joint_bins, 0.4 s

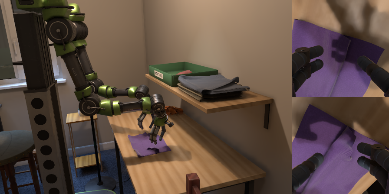R joints 1 7 85 27 -77 133, 510 -185 66, -22 -3 -97, -67 -72 18, 50, tips 0 -34 145, 12 33 147, -12 33 147. L joints -29 8 84 -23 -78 -128, 473 26 67, -23 -4 -97, 90 37 -23, 50, tips 0 34 146, 12 -33 146, -12 -33 147. Torso joints 707. Base. Camera 322 -1433 670, 11 96 -27, 99 -13 -6

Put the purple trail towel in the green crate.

128 133 123 133 143 120 101 128 128 128 128 128 128 128 128 128 130 132 123 118 142 132 101 128 128 128 128 128 128 128 128 128 128 128 128 128
